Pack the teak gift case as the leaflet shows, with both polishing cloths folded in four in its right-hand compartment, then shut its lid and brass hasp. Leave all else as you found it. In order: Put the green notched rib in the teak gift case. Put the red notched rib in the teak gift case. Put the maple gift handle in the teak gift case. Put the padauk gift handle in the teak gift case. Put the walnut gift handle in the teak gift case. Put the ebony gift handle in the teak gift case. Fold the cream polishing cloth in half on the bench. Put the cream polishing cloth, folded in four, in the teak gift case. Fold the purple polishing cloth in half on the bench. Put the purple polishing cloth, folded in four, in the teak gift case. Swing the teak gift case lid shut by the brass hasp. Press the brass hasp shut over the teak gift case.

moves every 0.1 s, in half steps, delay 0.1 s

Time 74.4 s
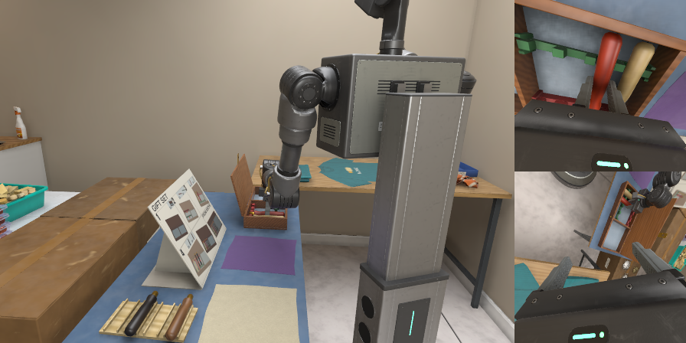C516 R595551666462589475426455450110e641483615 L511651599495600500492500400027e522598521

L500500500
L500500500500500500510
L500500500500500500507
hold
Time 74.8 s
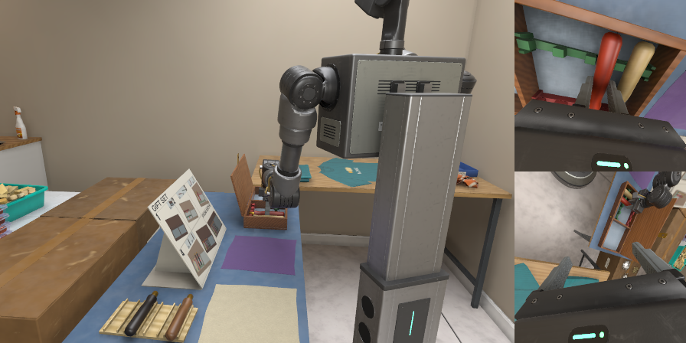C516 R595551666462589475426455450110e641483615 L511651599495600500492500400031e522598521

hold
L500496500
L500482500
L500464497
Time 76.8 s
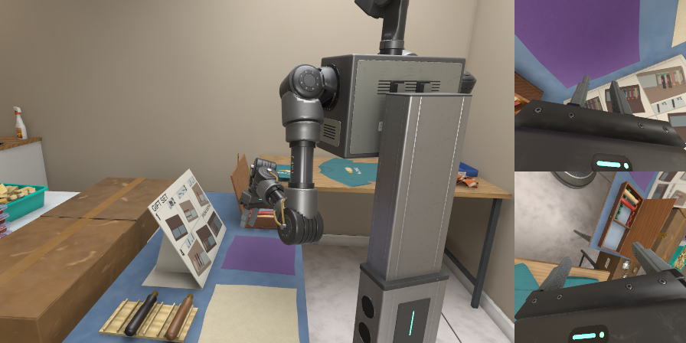C516 R595551666462589475426454450110e641483615 L490632526473596496437479425037e529599460

L487498382486514499500
L486498383487516498500
L482500385485522494500
L476500391484528491500
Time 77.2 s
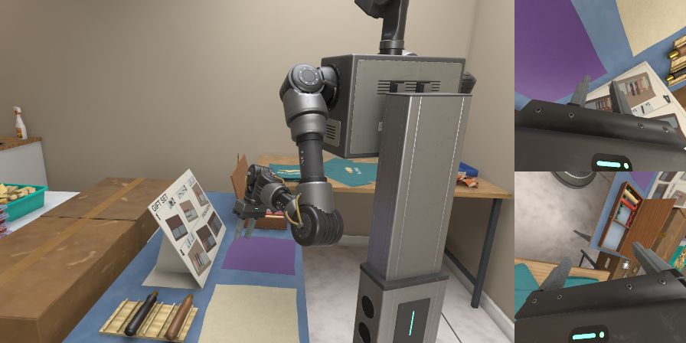C516 R595551666462589475426454450110e641483615 L486632501473596490428473435037e536590440

L469502396487532488500
L466502404487534488500
L463502409487534488500
L457500407487534488500
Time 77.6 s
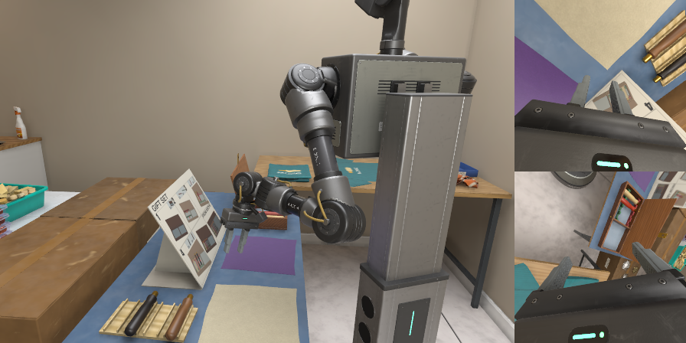C516 R595551666462589475426454450110e641483615 L480632479479597487413475457037e548585436

L449498406488534486500
L442496406491536486500
L437496410496534485500
L433492412497532483500
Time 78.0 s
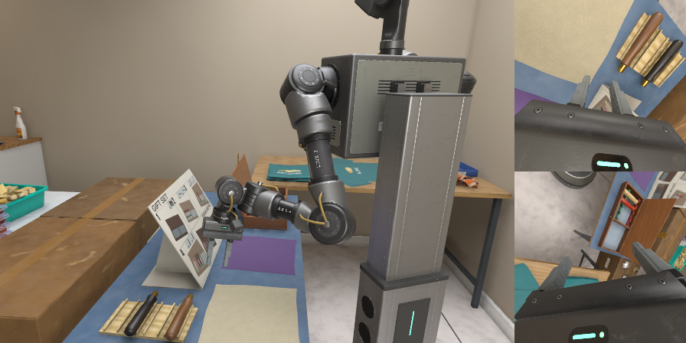C516 R595551666462589475426455450110e641483615 L469631460485598485403483482037e547590443

L433490419500532483500
L432492423501530481500
L439506434502526484500
L449522448499520487500
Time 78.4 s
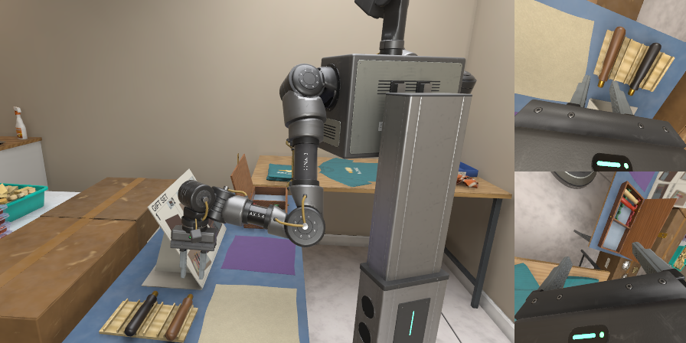C516 R595551666462589475426455450110e641483615 L455630442495599488400495505037e530594447

L471532472499512492500
L490532493
L499524502
L500514503
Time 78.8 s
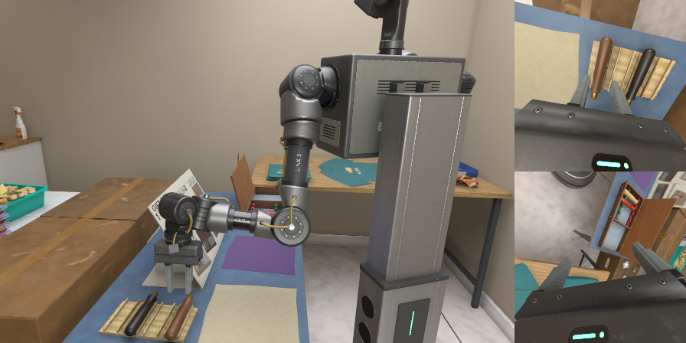C516 R595551666462589475426455450110e641483615 L450636436499599488401501512037e521596452

hold
hold
hold
hold
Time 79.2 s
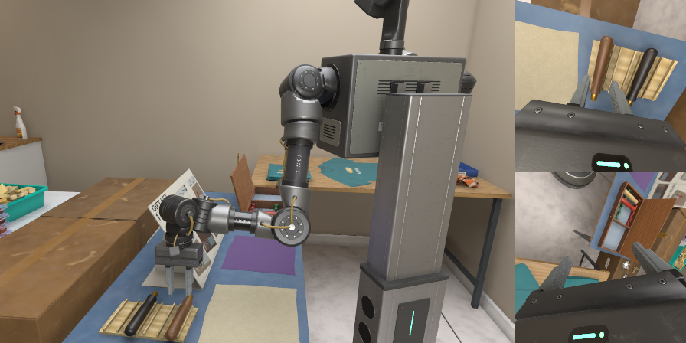C516 R595551666462589475426455450110e641483615 L450637437499599488401500512037e521597453

L502512501
L502526501
L502540501
L502548501
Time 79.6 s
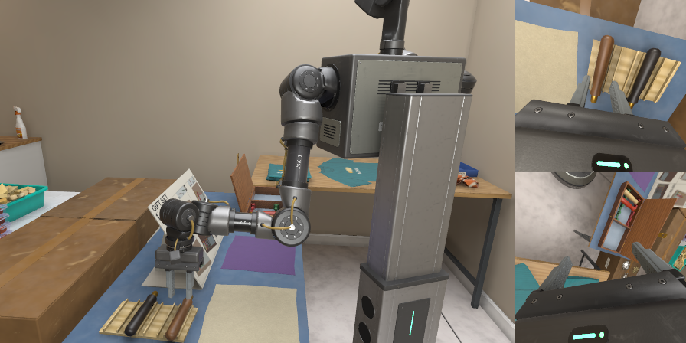C516 R595551666462589475426455450110e641483615 L450641437499599488401500512037e521597456

L501548498
L500544497e497514552
L500538497e497512548
L500530497
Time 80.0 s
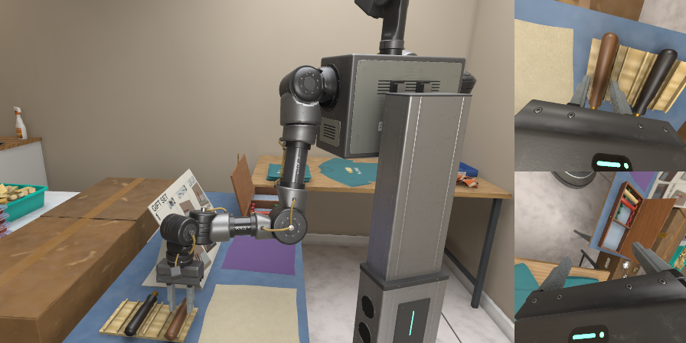C516 R595551666462589475426455450110e641483615 L450651436499599488401501512037e520601466

L500516497
hold
L501500498
L501500498500500500464
hold
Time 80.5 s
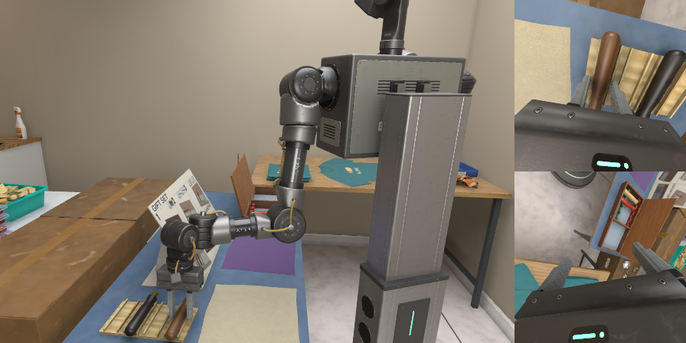C516 R595551666462589475426455450110e641483615 L450654436499599488401500512037e520602470

hold
hold
L500496500
L500482500
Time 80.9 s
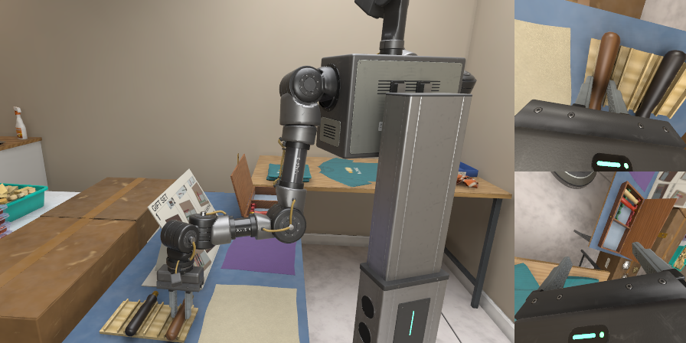C516 R595551666462589475426455450110e641483615 L450654436499599488401500512027e519602470

L502462501
L511442505499498502500
L524432515499496502500
L550446536495492504500
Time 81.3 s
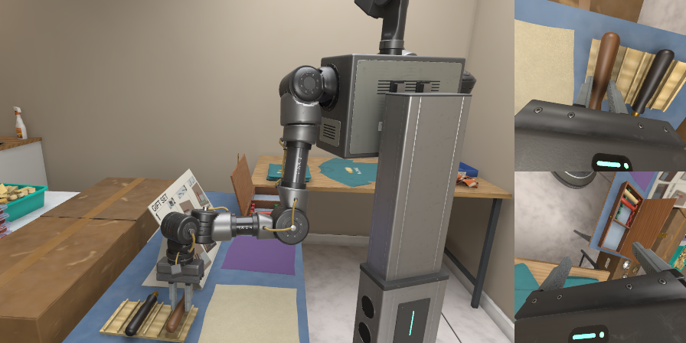C516 R595551666462589475426455450110e641483615 L451647437498599487401500512027e522600464

L573468556492486504500
L589482568492484504500
L590488570492484504500
L587492574493484502500e568458438
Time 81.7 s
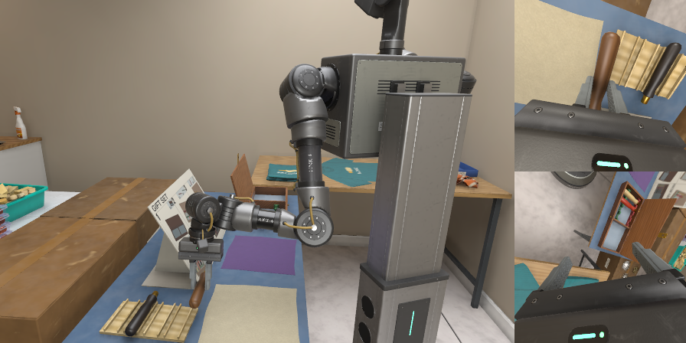C516 R595551666462589475426455450110e641483615 L464638447497598481400497503027e539596452

L582494577498482503500e548458441
L576498583502482504500
L571502593508482503500
L559506602515480503500
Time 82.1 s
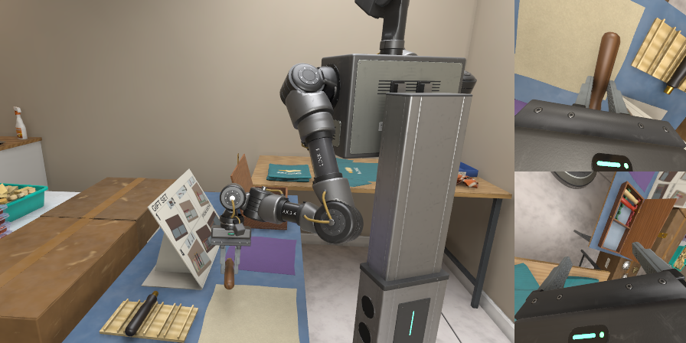C516 R595551666462589475426455450110e641483615 L482637463496597477401494491027e550587439

L552510609519478504500
L538512614522478506500
L531512617527478507500e503516527
L527508616528474506500e497518528
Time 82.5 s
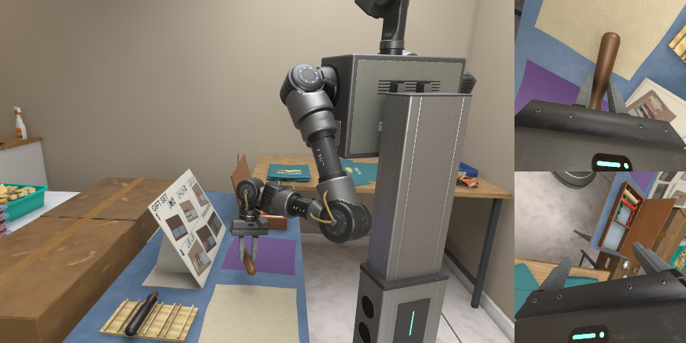C516 R595551666462589475426455450110e641483615 L493639485495599488403492475027e554587441

L528502612528470503500e500518534
L524496606524468500500e502520538
L526490603523468499500e497520538
L524484599520466497500e491520536
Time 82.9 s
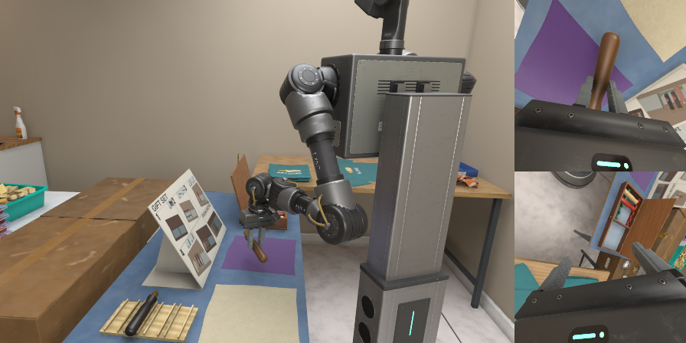C516 R595551666462589475426455450110e641482615 L498640508493600505411496454027e553591447

L527480596518466496500
L530476598519466494500
L532472602518466493500
L537466606514466491500
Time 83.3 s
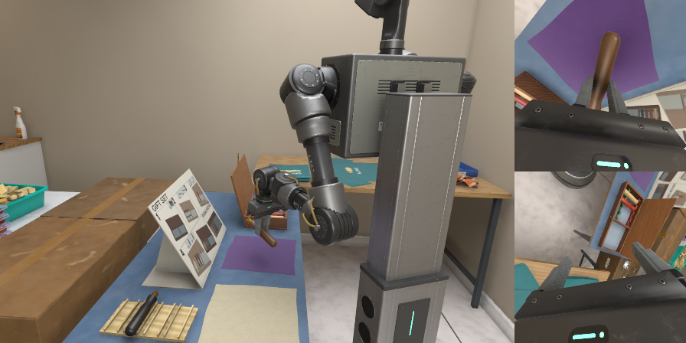C516 R595551666462589475426455450110e641483615 L504636528493598516425505434027e549595454

L539462605514466488500
L541462607512466487500
L538464607509468487500
L531470607504470488500
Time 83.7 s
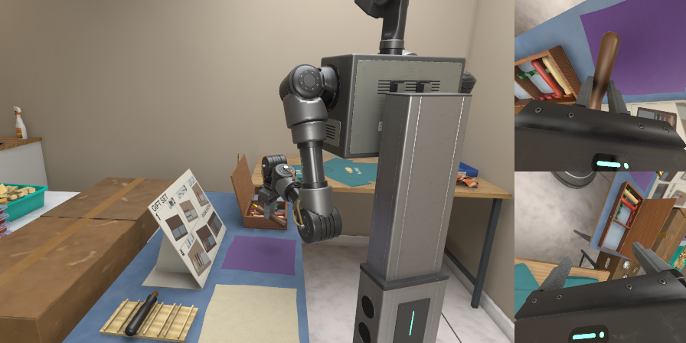C516 R595551666462589475426455450110e641482615 L512629550495597524445517418027e542601468

L523478611499470487500
L512492610495472486500
L502502610489474487500
L494510607484476488500
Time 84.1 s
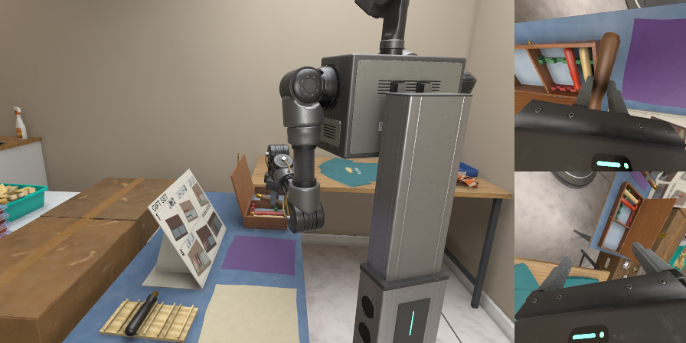C516 R595551666462589475426455450110e641482615 L517625572498597523466521408027e535604492

L485514605481480489500
L481520600481482486500
L479522596481482486500
L482528586481486489500
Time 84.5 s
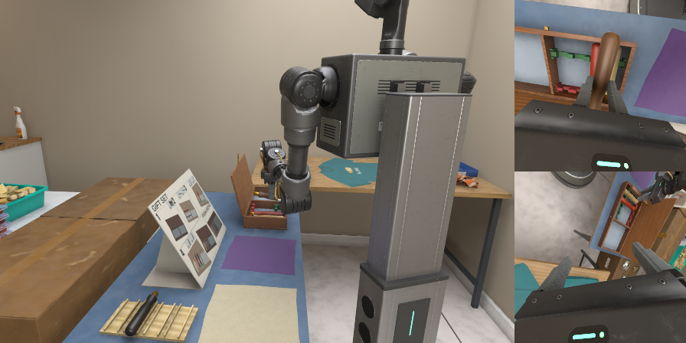C516 R595551666462589475426455450110e641482615 L515628595505599509482510402027e530599519

L485532571486490492500
L491534543492494494500
L495532514
L497522500
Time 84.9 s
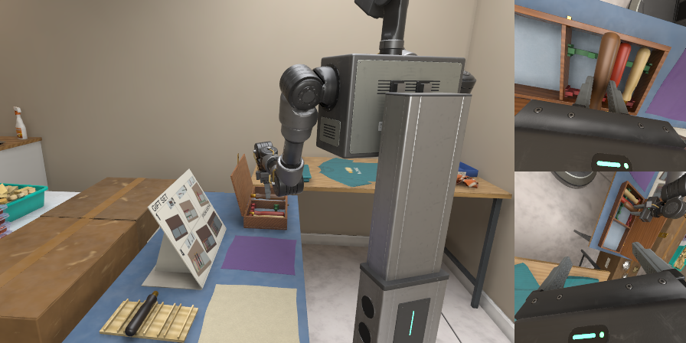C516 R595552666462589475426455450110e641482615 L512635610512599498491499400027e526591537

L498512499
hold
hold
hold
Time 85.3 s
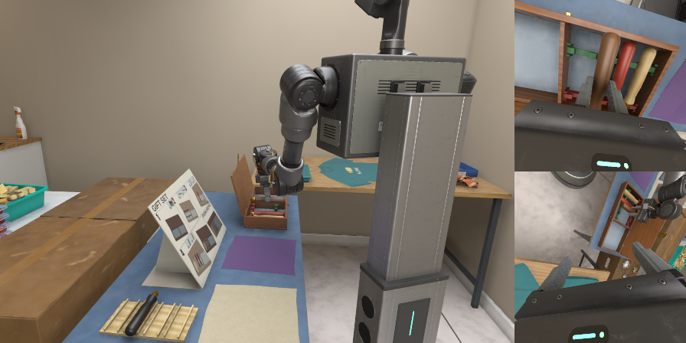C516 R595551666462589475426455450110e641482615 L512638610512599499491500400027e526591537

hold
hold
hold
hold
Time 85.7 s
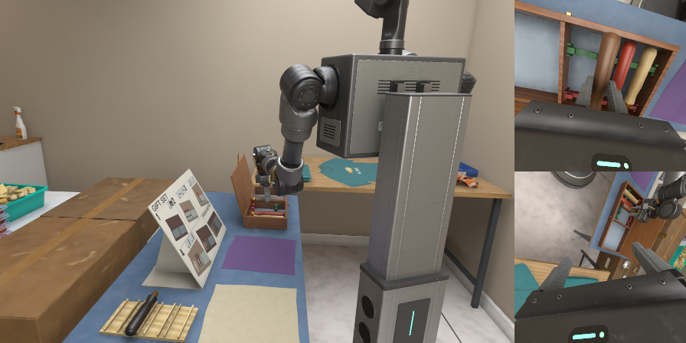C516 R595551666462589475426454450110e641483615 L512638610512599499491500400027e526591536

L497506500501500506500
L496514499502500511500
L493518500502500514500
L493520500502500514500
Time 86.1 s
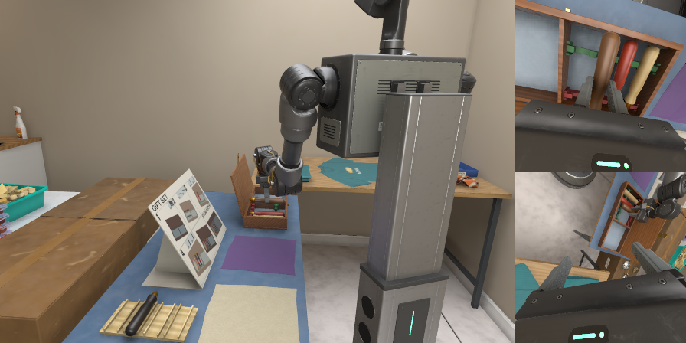C516 R595551666462589475426454450110e641483615 L511639610508600499491500400027e525592535

L496524499500500510500
L503530500500500503500
L504530501500500493500
L503530500499500484500
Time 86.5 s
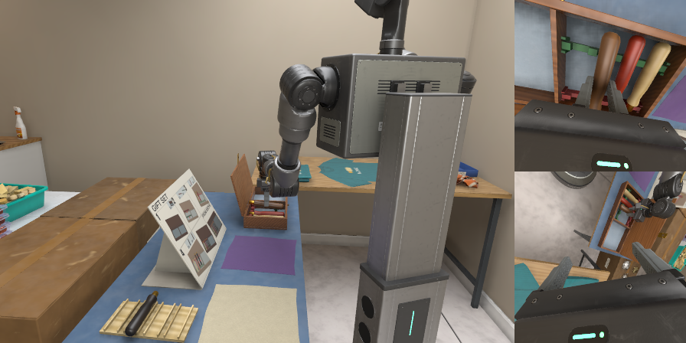C516 R595551666462589475426455450110e641483615 L510645610501600500491500400027e523593534

L500526500499500484500
L498524499498500486500
L497512500
hold
